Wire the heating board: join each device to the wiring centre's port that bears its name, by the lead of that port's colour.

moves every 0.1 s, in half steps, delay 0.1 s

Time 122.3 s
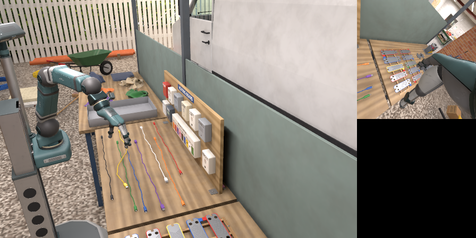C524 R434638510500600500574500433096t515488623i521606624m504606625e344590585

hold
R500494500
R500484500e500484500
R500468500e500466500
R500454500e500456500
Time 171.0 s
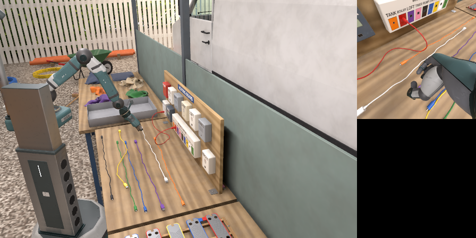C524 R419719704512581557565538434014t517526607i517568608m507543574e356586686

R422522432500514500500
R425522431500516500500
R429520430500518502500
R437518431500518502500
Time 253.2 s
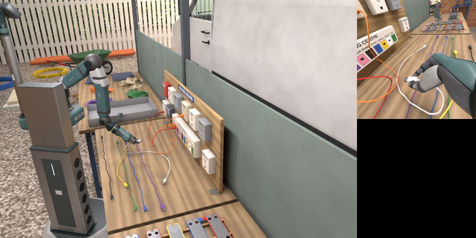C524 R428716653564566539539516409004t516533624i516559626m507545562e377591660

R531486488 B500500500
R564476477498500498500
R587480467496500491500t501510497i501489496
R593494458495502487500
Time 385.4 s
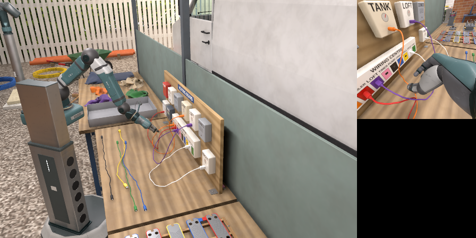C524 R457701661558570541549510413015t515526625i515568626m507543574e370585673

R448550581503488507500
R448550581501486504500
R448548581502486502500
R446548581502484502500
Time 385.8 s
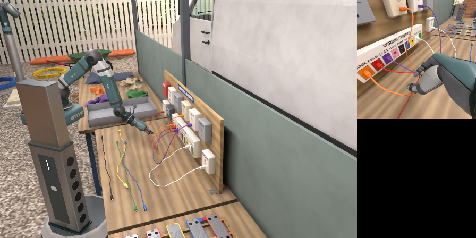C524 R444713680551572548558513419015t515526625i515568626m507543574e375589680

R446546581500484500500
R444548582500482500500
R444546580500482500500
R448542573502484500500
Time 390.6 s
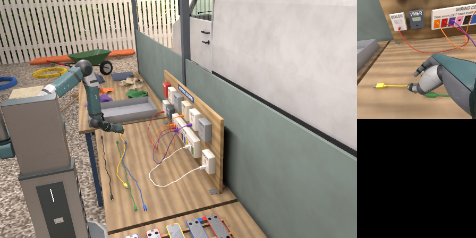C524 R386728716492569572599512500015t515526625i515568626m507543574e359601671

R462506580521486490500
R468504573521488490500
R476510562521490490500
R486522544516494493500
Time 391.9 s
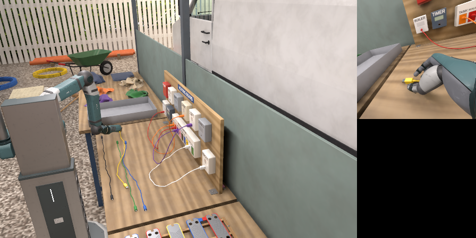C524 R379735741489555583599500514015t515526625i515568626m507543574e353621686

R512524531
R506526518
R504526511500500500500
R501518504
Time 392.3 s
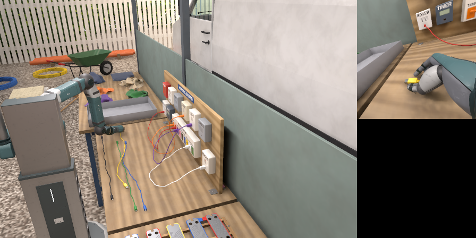C524 R380740746488555583599500515015t515526625i515568626m507543574e353626687

hold
hold
R500500500t499506500i500495500
hold
Ri500494500
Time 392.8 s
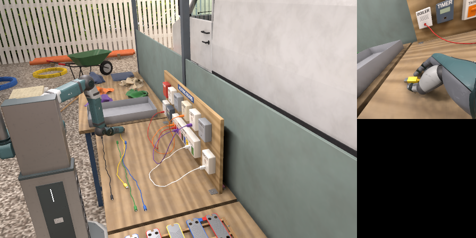C524 R381741746488554583599500515012t516528625i515566626m507543574e353628688

Rt499506500i500494500
Rt499505500i500494500
Rt499506500i501493500
Rt500505498i501494498
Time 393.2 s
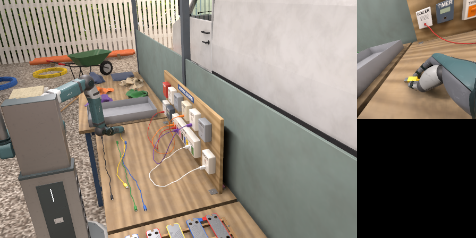C524 R381741746488555583599500515005t516532625i515561626m507543574e353628688

Rt500511496i502488496m500500498
R500500500t501518493i503482492m500500497
Rt500514495i502487495
R500492500t500509497i501492497m500500497
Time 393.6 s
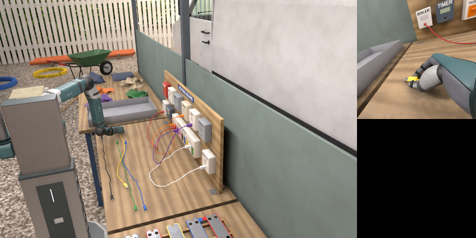C524 R380741746488555583599500515003t516533625i516559626m507544572e353628688

R500482500m500500497
R501468496m500500497
R502458492m500500497
R502456490
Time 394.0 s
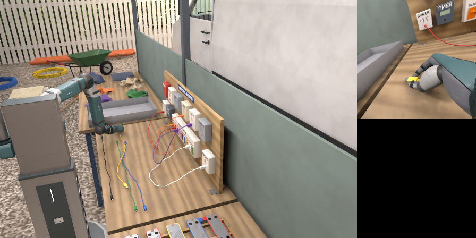C524 R381736746488555583599500514003t515533624i516559625m507544569e352622686

R502462492m500500497
R501476496500500500500
Rm500500497
hold
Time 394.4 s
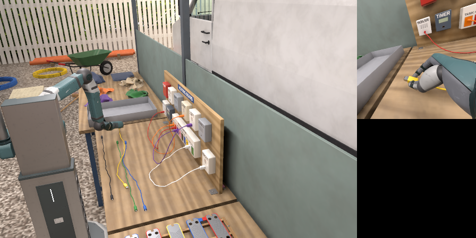C524 R381730744489555583599500514003t515533624i516559625m507544566e352616685

hold
R509482475493504505500m500501498
R521468449486508507500
R530472425482512508500
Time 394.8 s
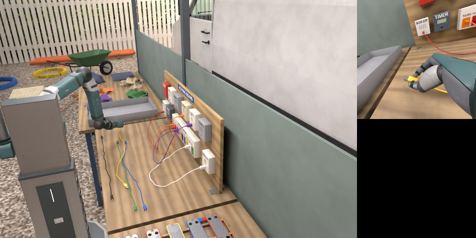C524 R383727739489559580599503511004t515533624i516559625m507545563e353610682

R534488415481514510500
R536500409481516510500t502510497i502490497
R538504408483516511500t502512496i502488496
R538506408484516509500t501508498i501492498
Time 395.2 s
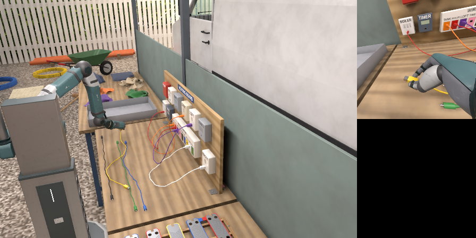C524 R391726721493568573599511499004t516534624i516559626m507545563e358602672

R538506408484516509500
R540502408484516507500
R542496407487516505500
R542494407492518500500t501510497i502490496
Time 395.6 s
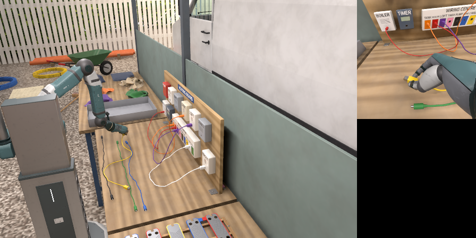C524 R399726701498575566598516486004t516533624i516560626m507545563e364597662

R542494407497520497500i501491497
R538498408498522498500t501509497i501492497
R535502413500520498500t501510497i501490497
R522502443500514498500t501508498i501492498
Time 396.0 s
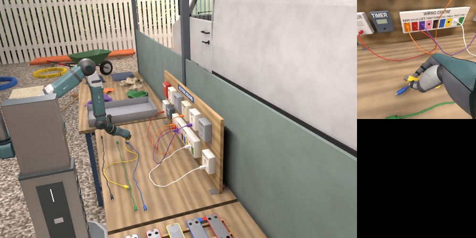C524 R406726685507576565595514473004t516533624i516560625m507545563e368596654

hold
hold
hold
hold
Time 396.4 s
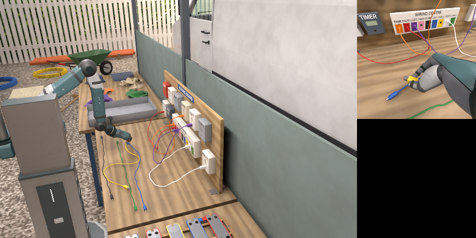C524 R408726680510576565594514469004t516533624i516560626m507545563e371597650

B506500495
B517500487
R500500502 B530499477
B541499469
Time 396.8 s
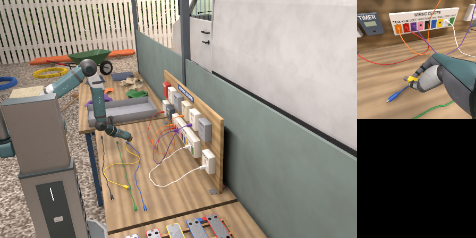C524 R409726681512575565593514467004t516533624i516560626m507545563e371597652

R502500500 B551498462
B558498457
B563497452
B566497450
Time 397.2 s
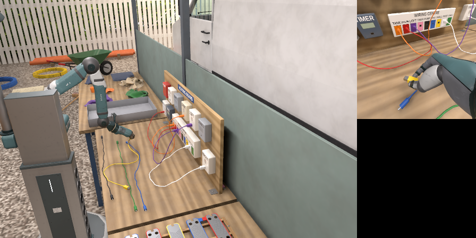C524 R414726692521576562588513454004t516533624i516560626m507545563e371596669

R500500498500500502500 B566497450
B564497453
R500500498500500500500 B560498455
B552498460
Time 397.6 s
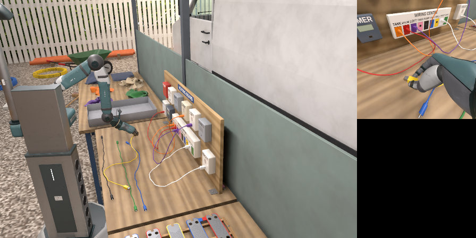C524 R419726702528576559581514443004t516533624i516560626m507545563e373596682

B543498466
B533499475
R500500500 B521499486
hold
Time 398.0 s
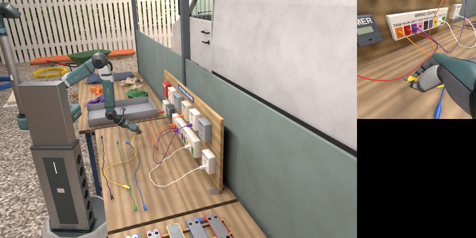C524 R423726709534576556576514436004t516533624i516560626m507545563e377596696

hold
R498498498
hold
hold
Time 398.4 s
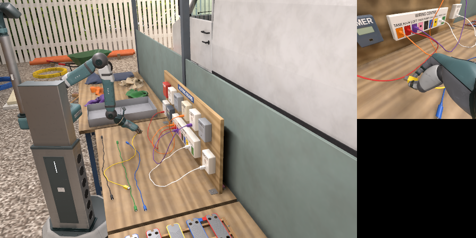C524 R423726709534576556576514436004t516533624i516560626m507545563e377596696

hold
hold
R520476484497502493500
R539454463497506487500
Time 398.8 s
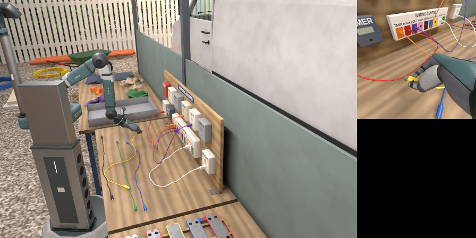C524 R424726708534576556576513436004t516533624i516560626m507545563e377596696

R549448443495510485500
R550454429495512485500
R552460419495514487500
R551466415494514491500
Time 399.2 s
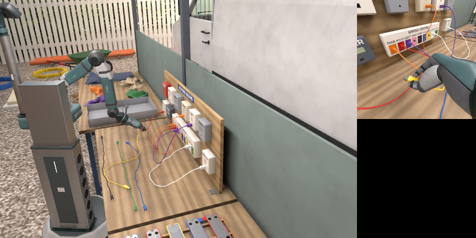C524 R436714694547573550571502429004t516533624i516560626m507545563e374591687

R551472413493514492500
R553476413493512494500
R554480411493512496500
R554484409493512496500
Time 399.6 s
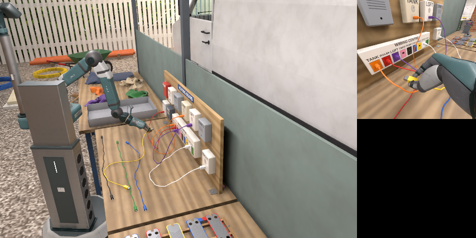C524 R448709676554573541564496423004t516533624i516560626m507545563e372590679

R556488410494512499500t502509498i502490497
R560490411494510501500t502511497i502488496
R560494413493510503500t502513496i502487495
R562498413495508505500t501515495i502485494
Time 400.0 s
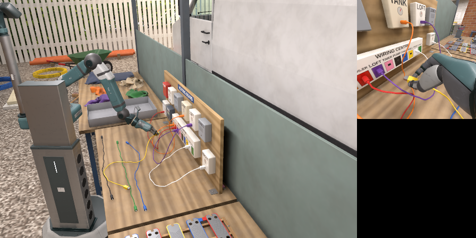C524 R461707658557575534558493419004t517533625i516559626m507545563e373594671

R565502416496508507500t502516495i503484494
R569504418496506507500t501518493i503482493
R572510423496504507500
R573514428498504510500
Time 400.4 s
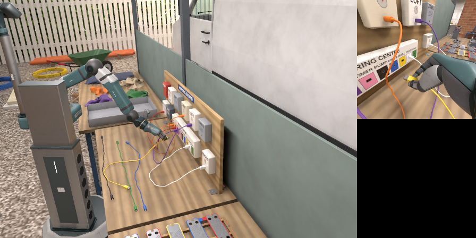C524 R475708641554579530555494417003t517534624i516559625m507545563e377602665

R572516442498502508500t501518494
R568514457
R560512476
R549508490500498500500
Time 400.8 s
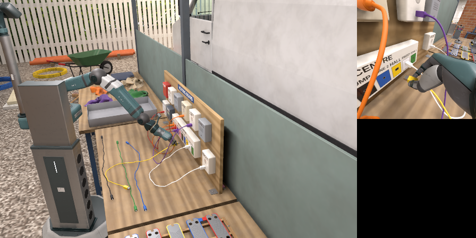C524 R489711632551581529555496417003t517534624i516559625m507545563e381612662

R527504498
R508500500t501515495i503485494
Rt500509497i501490497
Rt500508498i501492498
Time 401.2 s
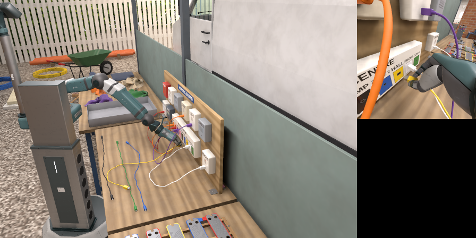C524 R494712632550581530556496417003t517534624i516559625m507545563e383619662

hold
hold
hold
R511496506497496503500
R522494511496492507500
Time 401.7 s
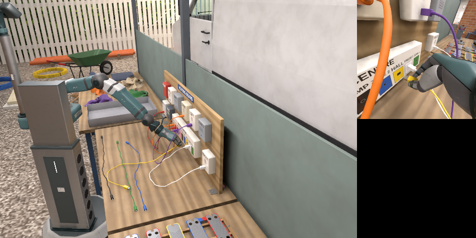C524 R493712632551581530556496417004t516533625i516560626m507545563e383619662

R524494511496492507500
R519498508497494505500
R513500505
R510504500
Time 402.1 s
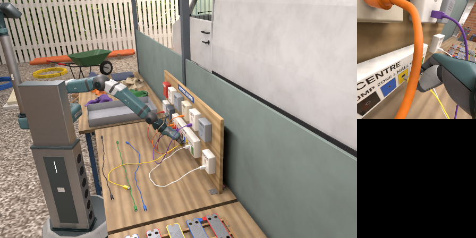C524 R498711634545584530560496420004t516533625i516560626m507545563e384622663

R507506497
R507504497
R507502497
R509502498t501509497i501490496
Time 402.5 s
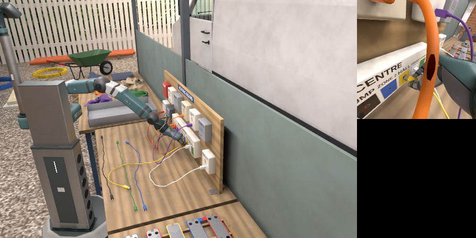C524 R499712633545584530560496420004t516533625i516559626m507545563e385625663

R508502502t503511497i502489496
R507500506t504513496i502487495
Rt505516495i502487495
Rt504518494i502485494
